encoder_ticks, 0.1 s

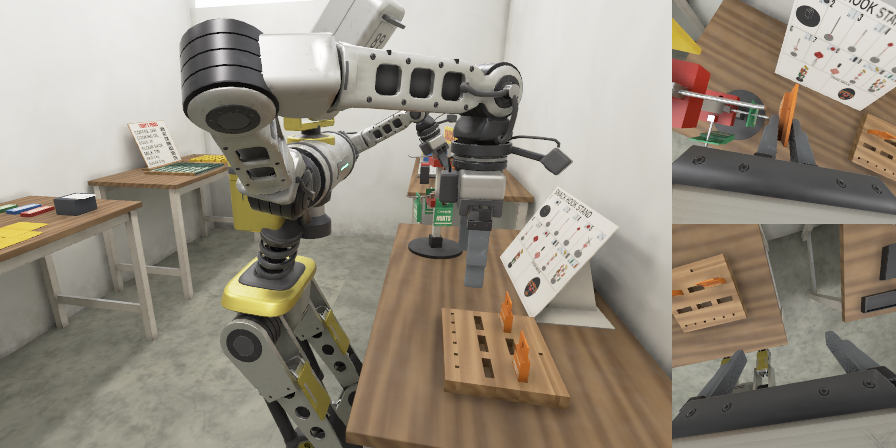R joints -11 123 24 115 123 -85 34, 348 -320 1070, 0 0 -100, 0 -100 0, 110. L joints 128 105 -99 124 81 -92 30, 352 464 1048, 49 11 -87, 22 -98 0, 16. Torso joints 376. Base. Camera 286 -832 1277, -22 93 -31, 97 22 -1
1919,3444,2324,3361,3451,1078,2439,110,3500,3241,917,3454,2975,1003,2388,16,376,0,0,2048

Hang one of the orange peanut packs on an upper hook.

1919,3444,2324,3362,3451,1079,2439,110,3494,3238,924,3446,2971,996,2391,14,377,0,0,2048
